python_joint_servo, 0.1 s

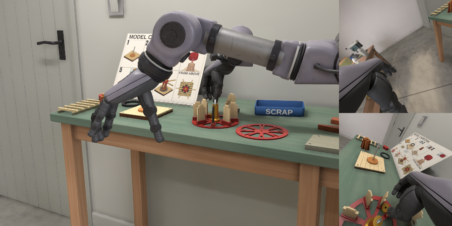R joints 11 4 81 -24 -64 56, 539 -366 891, 8 3 -100, 66 -75 3, 31, tips 15 24 124, 23 70 126, 5 70 125, -13 71 122, -33 71 109. L joints 19 -5 87 -5 -69 0, 589 235 947, 0 0 -100, -100 0 0, 96, tips 15 12 123, 26 -105 124, 5 -106 125, -16 -106 122, -40 -102 103. Torso joints 741. Base. Camera 297 950 1190, 27 -93 -25, -96 -28 -3
right.servo_j([0.191, 0.063, 1.411, -0.424, -1.110, 0.969])
right.gripper.move(0.031)
right.move_thumb(0.015, 0.024, 0.124)
right.move_index(0.023, 0.070, 0.126)
right.move_middle(0.005, 0.070, 0.125)
right.move_ring(-0.013, 0.071, 0.122)
right.move_little(-0.033, 0.071, 0.109)
left.servo_j([0.327, -0.091, 1.514, -0.093, -1.196, 0.006])
left.gripper.move(0.096)
left.move_thumb(0.015, 0.012, 0.123)
left.move_index(0.026, -0.105, 0.124)
left.move_middle(0.005, -0.106, 0.125)
left.move_ring(-0.016, -0.106, 0.122)
left.move_little(-0.040, -0.102, 0.103)
torso.move(0.741)
base.move(0.000, 0.000, 0.000)

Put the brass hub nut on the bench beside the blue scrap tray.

right.servo_j([0.191, 0.061, 1.343, -0.443, -1.048, 1.003])
right.move_thumb(0.015, 0.023, 0.124)
right.move_index(0.022, 0.070, 0.125)
